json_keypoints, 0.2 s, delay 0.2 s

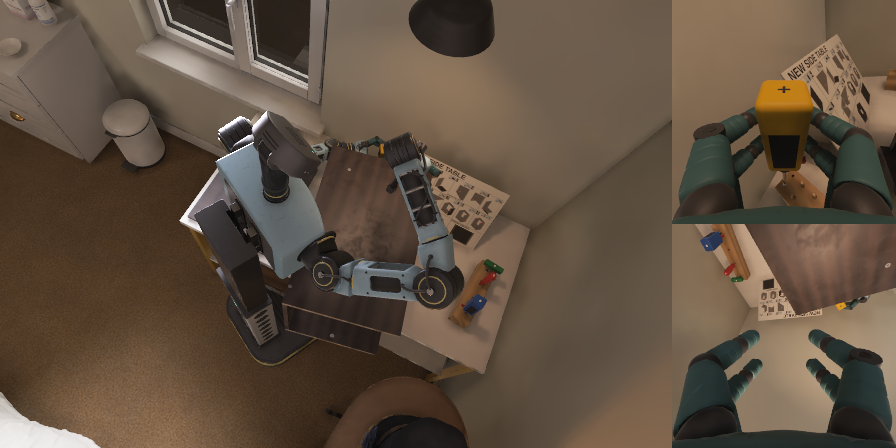R 403 -151 1459, 51 0 -86, -22 97 -13, 50, tips 19 -33 131, 19 33 131, -19 34 131, -19 -33 131. L 628 148 975, 87 -47 -17, -50 -83 -25, 34, tips 19 25 130, 19 -25 130, -19 -25 130, -19 26 131. Base. Camera -186 -467 2448, 29 29 -91, 82 -57 8
{"right": {"points": [341.9, -150.7, 1561.7, 410.9, -184.6, 1463.2, 395.6, -116.7, 1454.0], "thumb": [18.7, -33.0, 130.9], "index": [18.6, 33.5, 130.8], "middle": [-18.6, 33.8, 130.7], "ring": [-18.6, -33.4, 131.0]}, "left": {"points": [523.3, 203.9, 995.7, 614.1, 125.4, 968.6, 641.0, 170.5, 982.2], "thumb": [19.4, 25.2, 130.0], "index": [18.6, -25.1, 130.5], "middle": [-18.6, -24.7, 130.0], "ring": [-18.6, 25.8, 130.6]}, "base": [0.0, 0.0, 0.000]}

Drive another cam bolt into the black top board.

{"right": {"points": [341.8, -150.5, 1561.6, 410.9, -184.6, 1463.2, 395.5, -116.7, 1453.9], "thumb": [18.6, -32.9, 130.7], "index": [18.6, 33.4, 130.9], "middle": [-18.6, 33.4, 130.6], "ring": [-18.6, -33.9, 131.0]}, "left": {"points": [521.2, 202.7, 1005.9, 615.7, 130.5, 980.6, 635.1, 163.1, 990.4], "thumb": [18.9, -14.4, 107.3], "index": [18.6, 28.2, 88.4], "middle": [-18.6, 28.3, 89.0], "ring": [-18.6, -28.3, 89.4]}, "base": [-0.1, 0.0, 0.000]}
